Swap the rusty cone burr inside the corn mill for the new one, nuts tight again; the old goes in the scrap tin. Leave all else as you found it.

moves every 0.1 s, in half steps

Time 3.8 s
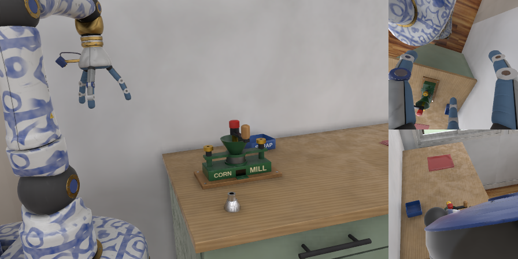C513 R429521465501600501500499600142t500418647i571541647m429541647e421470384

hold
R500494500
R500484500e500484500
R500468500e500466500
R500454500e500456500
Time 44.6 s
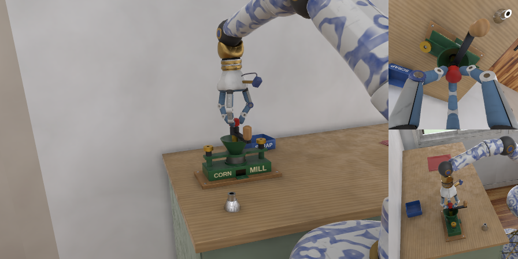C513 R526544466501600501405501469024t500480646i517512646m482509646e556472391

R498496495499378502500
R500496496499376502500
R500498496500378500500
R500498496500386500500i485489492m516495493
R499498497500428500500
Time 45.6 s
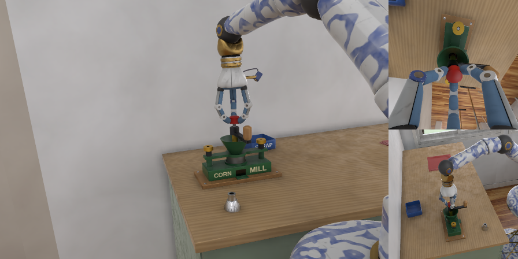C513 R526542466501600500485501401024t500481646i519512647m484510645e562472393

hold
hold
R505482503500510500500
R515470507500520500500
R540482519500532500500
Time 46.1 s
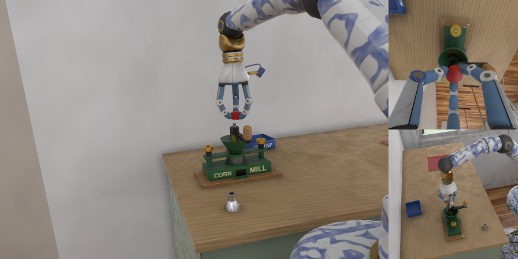C513 R528539467501600501476501403024t500481646i519512647m484510645e562472393

R566506533500542500500
R587534545500548500500e522518519
R595554551500550500500e526526525
R598566550500552500500t500513494i482491491m513493494e530534531
R594574548500554500500
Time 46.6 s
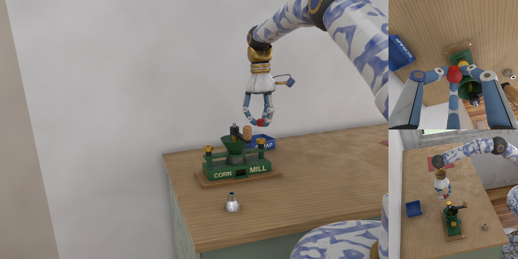C513 R552551479500600500436500423024t500481646i519512647m484510646e568478399

R589582546502554501500
R583586541503554499500
R574594536501552498500
R563598531500550500500
R543590522500548500500
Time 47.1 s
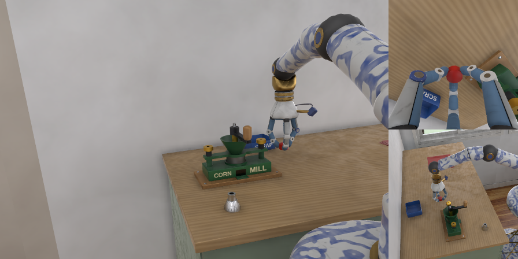C513 R571575488500600500408500462024t500481646i518513647m483510646e575493409

R525574512501544498500
R509550504503530499500
R502528501503514499500
R500512500
R498504499500500500500
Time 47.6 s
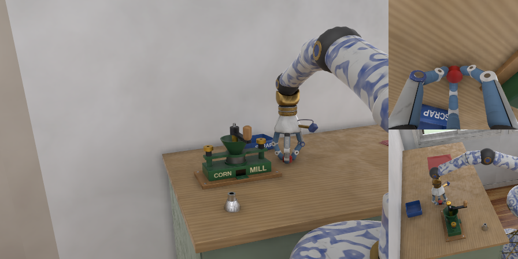C513 R573585489501600501402501479024t500481646i518513647m483510646e576499411

hold
hold
R500498500t500509496i487493494m511495495
Rt500503499i495497499m504498499
R500498500500502500500t500499500i501500500m499500500
Rt500499500i501500500m499501500
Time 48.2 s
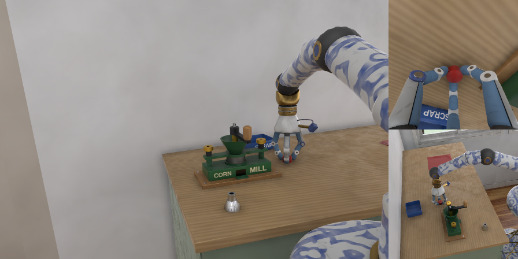C513 R573585489500600500402501480027t500480646i520514648m482511647e576499411

Rt500498499i501501499m499501499
R500496500t500498499i501501499m498501499
R500478500t500494500i504502499m495503500
R498456499t500493501i505502500m495503501
R492434494500504500500i504500500m496502501
